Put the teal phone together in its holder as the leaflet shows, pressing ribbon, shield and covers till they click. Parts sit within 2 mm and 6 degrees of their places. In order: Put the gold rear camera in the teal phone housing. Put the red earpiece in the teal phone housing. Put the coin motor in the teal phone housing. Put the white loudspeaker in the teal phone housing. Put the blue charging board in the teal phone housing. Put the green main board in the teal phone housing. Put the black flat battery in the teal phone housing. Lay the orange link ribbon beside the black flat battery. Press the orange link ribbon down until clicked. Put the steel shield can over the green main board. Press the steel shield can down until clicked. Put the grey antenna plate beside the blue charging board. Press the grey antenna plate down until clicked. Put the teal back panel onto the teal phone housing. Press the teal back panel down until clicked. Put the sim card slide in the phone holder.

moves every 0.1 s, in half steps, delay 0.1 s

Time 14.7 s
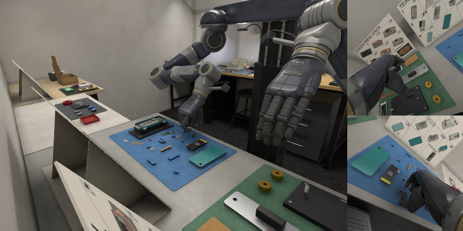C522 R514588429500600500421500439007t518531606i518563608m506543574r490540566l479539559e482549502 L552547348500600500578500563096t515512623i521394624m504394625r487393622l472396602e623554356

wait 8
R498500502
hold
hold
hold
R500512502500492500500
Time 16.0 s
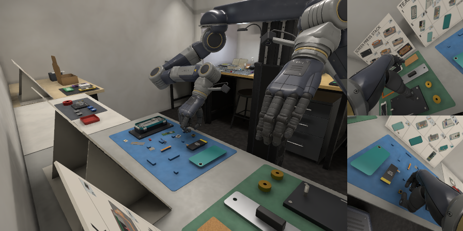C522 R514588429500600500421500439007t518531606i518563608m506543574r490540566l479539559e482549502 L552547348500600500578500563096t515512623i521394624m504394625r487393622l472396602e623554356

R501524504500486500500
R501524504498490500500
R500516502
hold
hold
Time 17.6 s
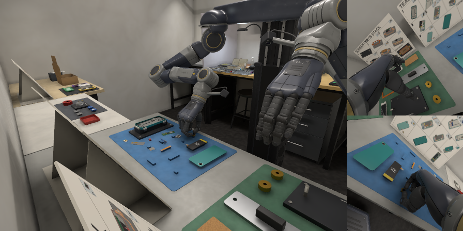C522 R514593429500600500425500434001t517534606i519557607m506543573r490540565l478539558e482547506 L552547348500600500578500563096t515512623i521394624m504394625r487393622l472396602e623554356

R500482502m500500497
R502480502r500501498l500501499
R502486502l500500499
hold
R500498502
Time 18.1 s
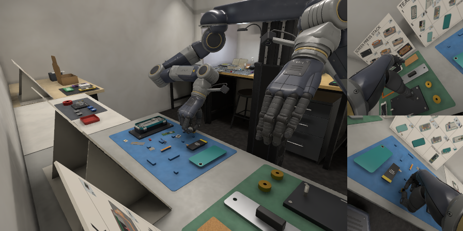C522 R514590429500600499425500434001t517534606i519556608m506543569r490541561l479540556e482547506 L552547348500600500578500563096t515512623i521394624m504394625r487393622l472396602e623554356

hold
hold
R492478503
R479460505500502502500e487478506
R453464511
R429478514500504500500
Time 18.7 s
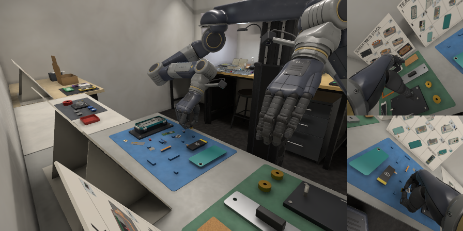C522 R510584429500600500425499434001t517534606i519556608m506543569r490541561l479540555e481545506 L552547348500600500578500563096t515512623i521394624m504394625r487393622l472396602e623554356

R414488519500506500500
R408494520500506500500
R408498520500504500500
R408500520500504500500e511468559
R406500520498506500500e511470547
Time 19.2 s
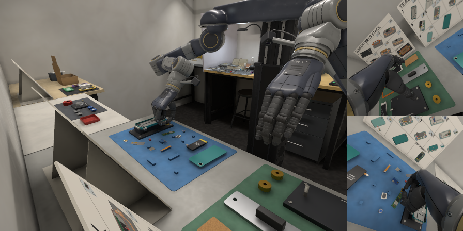C522 R486582434500600500422500438001t517534606i519556608m506543569r490541561l479540555e482536525 L552547348500600500578500563096t515512623i521394624m504394625r487393622l472396602e623554356

R410500519498506500500e510474537
R424500517e510486525
R439504513500502502500e506492515
R461506510
R479508505500502500500
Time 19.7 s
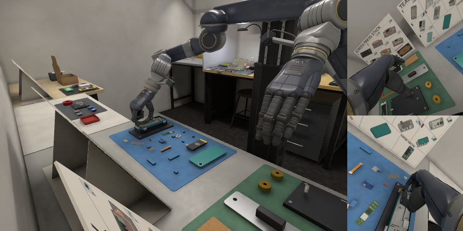C522 R465583439500600500420500440001t517534606i519556608m506543569r490541561l479540555e484531534 L552546348500600500578500563096t515512623i521394624m504394625r487393622l472396602e623554356

R492508503
R498504500
hold
R502500502
hold
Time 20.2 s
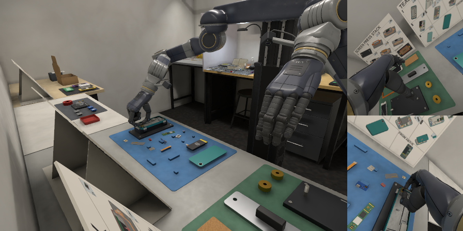C522 R462584439500600500419500441001t517534606i519556608m506543569r490541561l479540555e485531534 L552547348500600500578500563096t515512623i521394624m504394625r487393622l472396602e623554356

hold
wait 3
R502502502500504500500
R504504501500506500500
R504504501500504500500
R502502502
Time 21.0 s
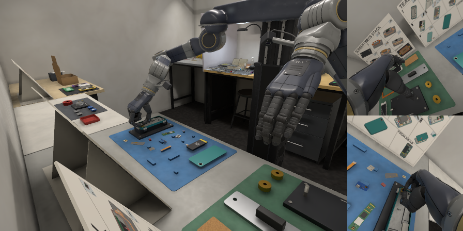C522 R463585439500600500418500443001t517534606i519556608m506543569r490541561l479540555e485532534 L552547348500600500578500563096t515512623i521394624m504394625r487393622l472396602e623554356

R502502502
hold
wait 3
Rt500502499i500499499
Rt499500500i500499500
Rt500498500i500502500
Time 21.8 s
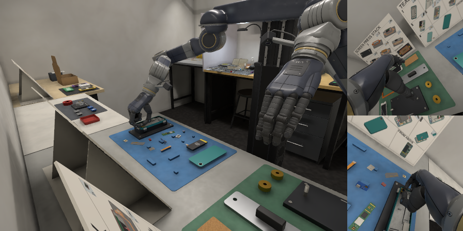C522 R463585439500600500418500443001t517534606i519556608m506543569r490541561l479540555e485532534 L552547348500600500578500563096t515512623i521394624m504394625r487393622l472396602e623554356

Rt500496501i499503500
Rt500496500i499506500m500500501r500500501
Rt500499500m500500502r500500502l500500502
Rm500499503r500499503
Rm500500502r500499503
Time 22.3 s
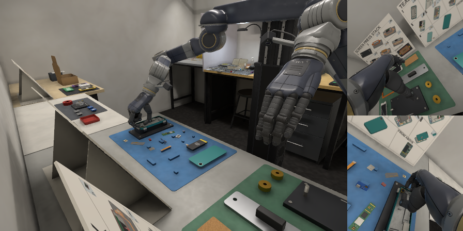C522 R463585439500600500418500443007t517531607i518562608m506543570r490541562l478540556e485532534 L552547348500600500578500563096t515512623i521394624m504394625r487393622l472396602e623554356

R500492502m500500502r500500502l500500502
R502480502m500500502r500500502
R502468502m500500502
R502460500m500501502l501500501
R500466500e490478498
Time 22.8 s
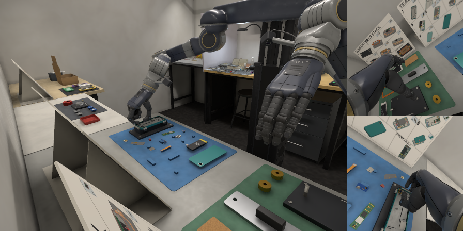C522 R463581439500600500417500444006t517531607i518562608m506543573r490540566l478540558e484531534 L552547348500600500578500563096t515512623i521394624m504394625r487393622l472396602e623554356

R502484500
Rl500499501
hold
R500498502
R509500491505504503500t500502499i500498499
R522500472511508508500t501505498i501495498m500500498r500501498l500501498
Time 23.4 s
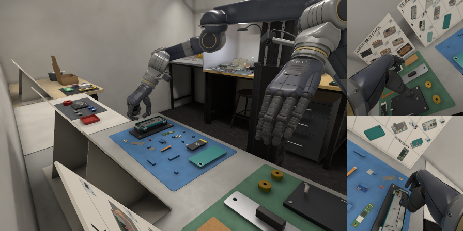C522 R463577439500600500418500443007t517531607i518562608m506544574r490540566l479539560e483528534 L552546348500600500578500563096t515512623i521394624m504394625r487393622l472396602e623554356

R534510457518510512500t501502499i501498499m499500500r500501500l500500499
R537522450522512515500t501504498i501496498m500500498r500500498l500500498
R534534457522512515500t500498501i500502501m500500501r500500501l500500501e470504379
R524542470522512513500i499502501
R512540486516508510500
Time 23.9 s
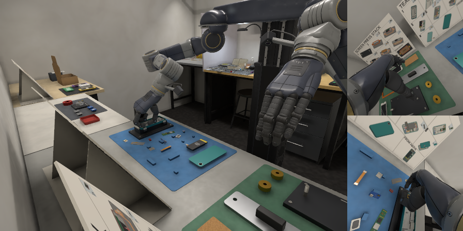C522 R470582429491598517412500452001t518535605i519559606m506543573r490540564l478539558e474529509 L552547348500600500578500563096t515512623i521394624m504394625r487393622l472396602e623554356

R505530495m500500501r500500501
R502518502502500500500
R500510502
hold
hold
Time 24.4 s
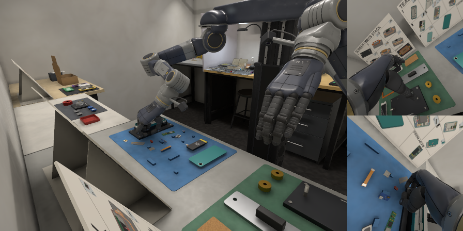C522 R472590427488596525411500455005t518533606i518561608m506543574r490540566l478539559e474532500 L552546348500600500578500563096t515512623i521394624m504394625r487393622l472396602e623554356

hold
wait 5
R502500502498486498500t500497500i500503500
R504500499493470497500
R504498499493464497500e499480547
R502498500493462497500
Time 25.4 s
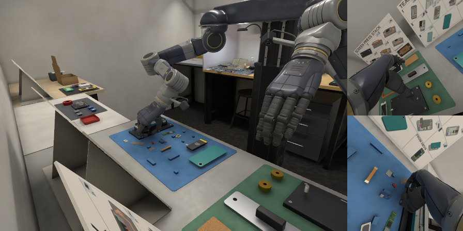C522 R472590427487596523414500448007t518531606i518563608m506543574r490540566l478539559e474531504 L552547348500600500578500563096t515512623i521394624m504394625r487393622l472396602e623554356

R502498500493462495500
R504498497495464495500
R504498497495464495500e504476538
R504498497495462493500
R502498498495462493500
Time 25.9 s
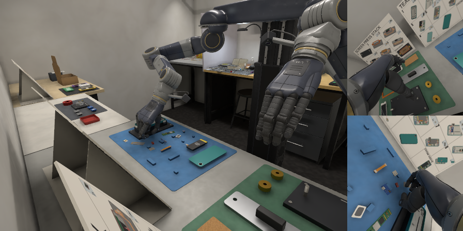C522 R473590426484598512441500420009t518530606i518564608m506543574r490540566l478539559e475525516 L552547348500600500578500563096t515512623i521394624m504394625r487393622l472396602e623554356

R502500500495464495500
R502500500497464494500
R502500498497464492500e495448507
R504498497497464492500
R504498497499464492500
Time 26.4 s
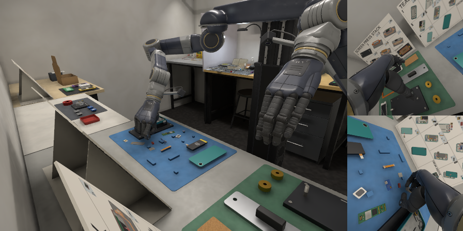C522 R473590424488599504472500404009t518530606i518564608m506543574r490540566l478539559e475515522 L552547348500600500578500563096t515512623i521394624m504394625r487393622l472396602e623554356

R501498496499462492500
R499498496499462492500e496474486 Le498500500
R501498496499464494500
R504498497501464492500
R504500497501462492500
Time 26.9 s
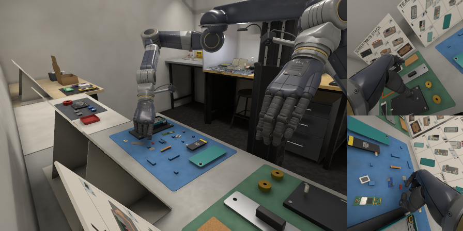C522 R473590423494600500507500400009t518530606i518564608m506543574r490540566l478539559e474507520 L552547348500600500578500563096t515512623i521394624m504394625r487393622l472396602e623554356

R505500495501464492500
R509498491501474496500
R508498487500484498500
R506500487
R505502491500498500500
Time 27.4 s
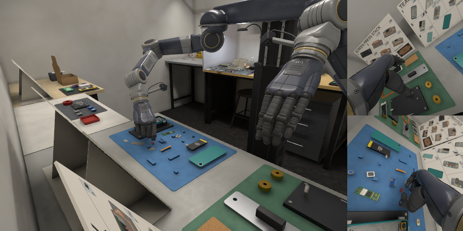C522 R474590421500600500533500406009t518530606i518564608m506543574r490540566l478539559e474517518 L552547348500600500578500563096t515512623i521394624m504394625r487393622l472396602e623554356

R504500497
hold
hold
hold
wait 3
R500514502500502500500e499504496
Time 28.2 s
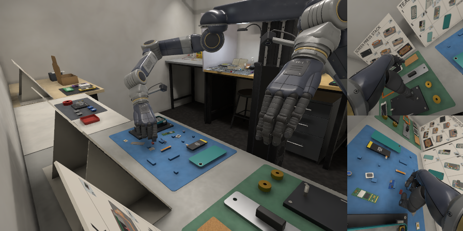C522 R475590419500600500534500406009t518530606i518564608m506543574r490540566l478539559e474518517 L552547348500600500578500563096t515512623i521394624m504394625r487393622l472396602e623554356

R500526502e499508492
R502524500500502500500
R502514500
R502506502
hold
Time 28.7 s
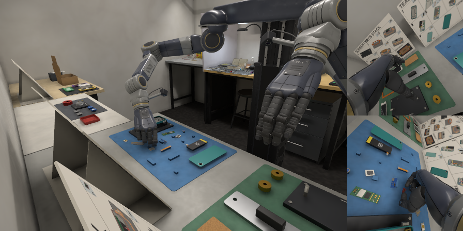C522 R475595419500600500533500405009t518530606i518564608m506543574r490540566l478539559e474519516 L552547348500600500578500563096t515512623i521394624m504394625r487393622l472396602e623554356

hold
hold
Rt500505500i500495500
hold
Ri500495500
Ri501495500
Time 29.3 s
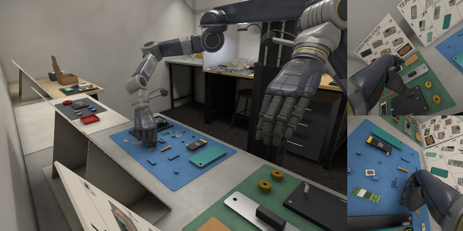C522 R475595419500600500533500405003t518534606i518560608m506543574r490540566l478539559e474520516 L552547348500600500578500563096t515512623i521394624m504394625r487393622l472396602e623554356

Rt500499500i500499500
Rt500499499i500498498m500500499r500500499l501500499
R500496502m500500497r500500497l501500498
R500490502t500502499i501497499l501500497
R502482502m500500497r500500497
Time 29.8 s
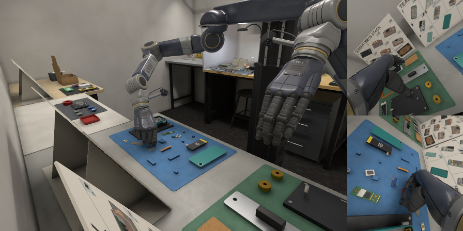C522 R475594419500600500533500405003t518533606i518558607m506543572r490540564l479539558e474519516 L552547348500600500578500563096t515512623i521394624m504394625r487393622l472396602e623554356

R502480502m500500497r500500497l500500498
R502484502r500501498l500501498
Rm500500498
hold
hold
R495474507500494500500
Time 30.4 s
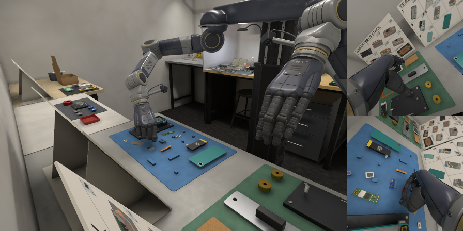C522 R475591420500600500533500405003t518533606i519558608m506544569r490541561l479540555e473517517 L552547348500600500578500563096t515512623i521394624m504394625r487393622l472396602e623554356

R487450518500488500500
R470454545500480500500e508490529
R455470567500474500500e511498533
R449486576500472500500e513508530
R450498572500476500500e511516523
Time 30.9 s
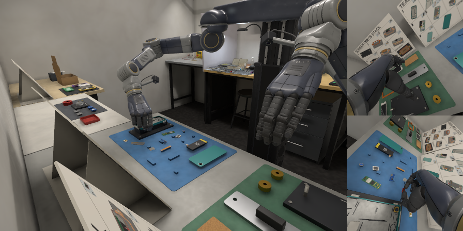C522 R470583426500600500543500410003t518533606i519558608m506543568r490541561l479540555e475516523 L552547348500600500578500563096t515512623i521394624m504394625r487393622l472396602e623554356

R465506552500484500500e505512509
R480510531502492500500e503506504
R492510515
R499508504
hold
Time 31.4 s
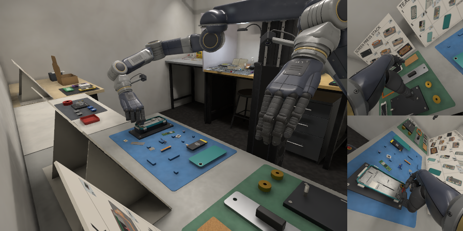C522 R460584441500600500557500418003t518533606i519558608m506543568r490541561l479540555e477518527 L552546348500600500578500563096t515512623i521394624m504394625r487393622l472396602e623554356

hold
hold
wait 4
R502502502
R502504502
R502504502
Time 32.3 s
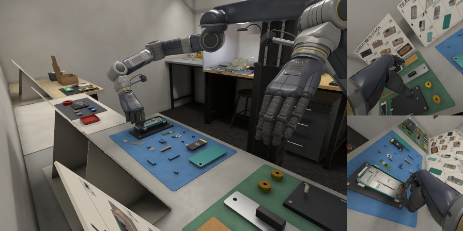C522 R460585441500600500557500418003t518533606i519558608m506543568r490541561l479540555e477519527 L552547348500600500578500563096t515512623i521394624m504394625r487393622l472396602e623554356

R502504502
hold
hold
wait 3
Rt500501499i500499499
Rt499500500i500499500
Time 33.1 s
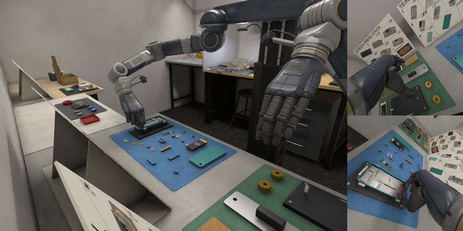C522 R460586441500600500557500418003t518533606i519558608m506543568r490541561l479540555e477519527 L552547348500600500578500563096t515512623i521394624m504394625r487393622l472396602e623554356

Rt500498500i500502500
Rt500496501i500503500
Rt500496500i499506500m500500501l500500501
Rt500498500i499504500m500500503r500500502l500500502
Rm500500504r500499503l500499503
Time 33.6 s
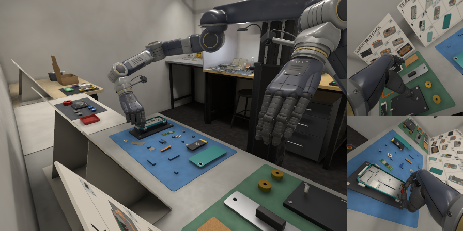C522 R460586441500600500557500418008t517530607i518563608m506543569r490541561l479540555e477519527 L552547348500600500578500563096t515512623i521394624m504394625r487393622l472396602e623554356

Rm500500504
R500492502m500500503r500500502l500499502
R502482502r500500502
R502470502l500500501
R502460500e498480502
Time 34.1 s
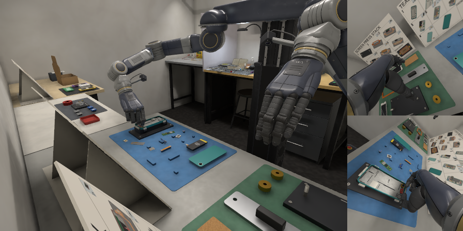C522 R460583441500600500557500418009t517530606i518564608m506543574r491540565l478539559e477519527 L552547348500600500578500563096t515512623i521394624m504394625r487393622l472396602e623554356

R502464500e498478502
R502482502
R500496502
hold
hold
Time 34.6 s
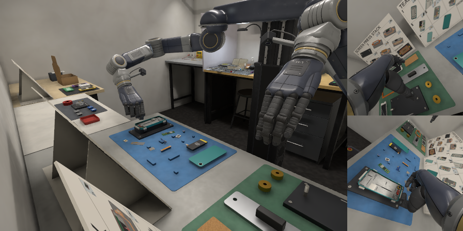C522 R460578441500600500557500418009t517530606i518564608m506543574r491540566l478539559e477515528 L552547348500600500578500563096t515512623i521394624m504394625r487393622l472396602e623554356

R526498500500512500500t500502499i500498499
R552498498500522500500t501505498i501495498m500500499r499500499l501500499
R569498500500528500500t500502499i500498499m500501500r499500500l501500500e520482541
R579500498500532500500t501505499i501495498m500500498r500500498l500500499e520472540
R583500498500534500500t500499501i500502501m500500501r500500501l500500501e517462532
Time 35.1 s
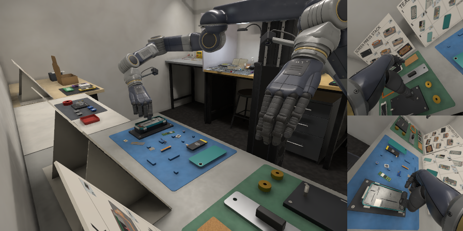C522 R471578440500600500542501409004t518533605i518561607m506544573r490540565l479539559e480513534 L552546348500600500578500563096t515512623i521394624m504394625r487393622l472396602e623554356

R583498498500534500500
R583498498500534500500i499503501
R583500498498534500500
R577506501498532498500e497458482
R573512499500528498500e493520495
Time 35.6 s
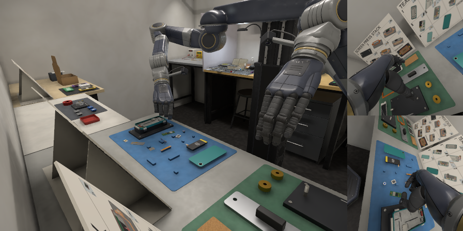C522 R494578440499600500511501401006t518532606i518562607m506543574r490540566l479539559e483498537 L552546348500600500578500563096t515512623i521394624m504394625r487393622l472396602e623554356

R558524497500526498500e497590508 Le500498500
R538538498498528500500e506618515
R522540501498522502500e511596504
R512528500e508556501
R504518499e504526497
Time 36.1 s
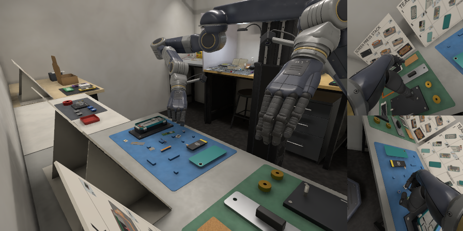C522 R505586439500600499489499401006t518532606i518562607m506543574r490540566l479539559e484517539 L552546348500600500578500563096t515512623i521394624m504394625r487393622l472396602e623554356

R500512500e500508498
R500506500500500500500e500504498
Re500502498
hold
hold
hold
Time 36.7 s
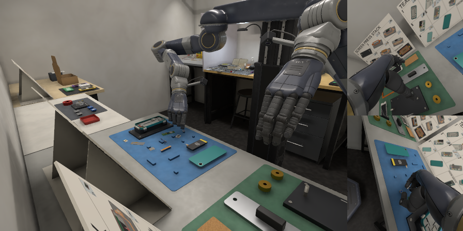C522 R505589439500600500489500401006t518532606i518562607m506543574r490540566l479539559e484521538 L552547348500600500578500563096t515512623i521394624m504394625r487393622l472396602e623554356

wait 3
R502512502
R502524500
R502524500
R500516502
hold
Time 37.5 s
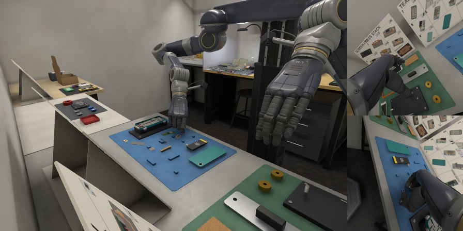C522 R506593439500600500489500401006t518532606i518562607m506543574r490540566l479539559e485524538 L552547348500600500578500563096t515512623i521394624m504394625r487393622l472396602e623554356

hold
hold
Rt500505500i501495500
hold
hold
Ri500495500
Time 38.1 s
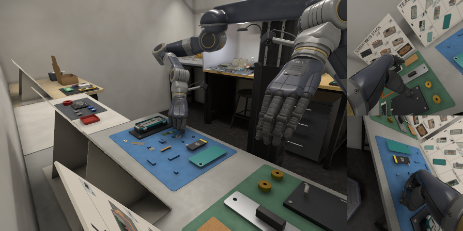C522 R506593439500600500489500401000t518536606i519558608m506543574r490540566l479539559e485524538 L552547348500600500578500563096t515512623i521394624m504394625r487393622l472396602e623554356

hold
Rt500498499i500499499
Ri500499498m500500498r500500498l500500498
Rt500502499i500498499m500500497r500500497
R502496500m500500497l501500497
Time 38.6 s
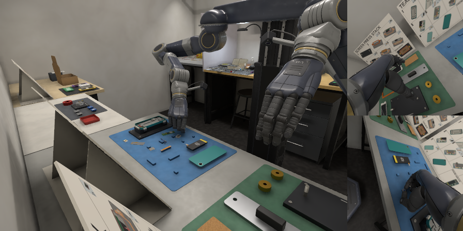C522 R505593439500600500489500401000t518535606i519556607m506543573r490540565l478539559e485524538 L552547348500600500578500563096t515512623i521394624m504394625r487393622l472396602e623554356

R502490500i500498500m500500497r500500497
R502484502m500500497l500501498
R502480502i500497499r500501498
R502484502
Rr500501499
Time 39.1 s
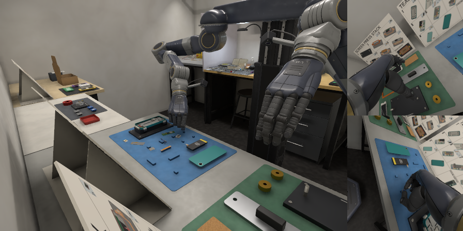C522 R506590439500600500489500401000t518535606i519556608m507544569r490540562l478540556e485522538 L552547348500600500578500563096t515512623i521394624m504394625r487393622l472396602e623554356

hold
hold
R488476502
R472456504
R447462510
R419478512
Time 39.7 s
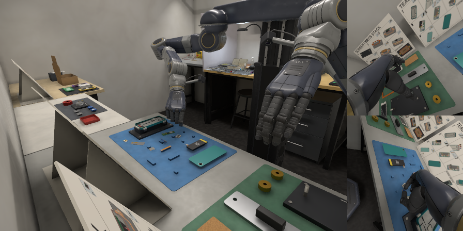C522 R504586439500600500489500401000t518535607i519556608m507543569r490541561l478540555e484515539 L552547348500600500578500563096t515512623i521394624m504394625r487393622l472396602e623554356

R403490512
R397496513e504458499
R395498515
R399498515
R409502513
